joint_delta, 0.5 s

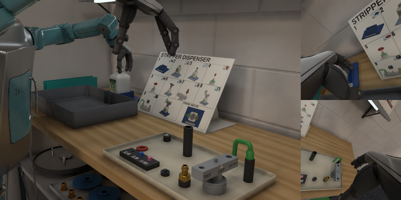R joints 122 61 -75 112 83 -94 50, 502 -280 334, 0 0 -100, 100 0 0, 96, tips 15 -12 123, 21 106 124, 4 106 125. L joints 111 76 -89 122 60 -106 98, 465 434 193, 0 1 -100, -49 -87 -1, 58, tips 15 -10 124, 24 -83 126, 6 -83 126. Torso joints 230. Base. Camera 452 -943 381, 9 97 -23, 100 -9 1

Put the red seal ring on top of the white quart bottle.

R501500500500500500500500 L458346478582489543563501t500500500i500500500m500500500 B500500500
